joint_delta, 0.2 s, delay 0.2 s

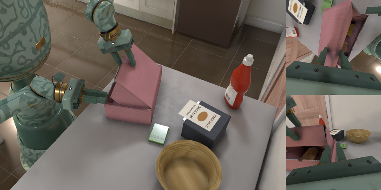R joints 10 38 -65 112 -49 -66 109, 415 -138 136, 99 14 -10, 15 -98 12, 20. L joints 67 13 -82 96 80 -110 26, 464 4 175, 37 0 -93, -93 -1 -37, 38. Torso joints 490. Base. Camera 662 -670 781, -14 66 -74, 98 21 0

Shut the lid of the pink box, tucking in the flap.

R503531510519505517502500 L489506489519465506514499 B500500500
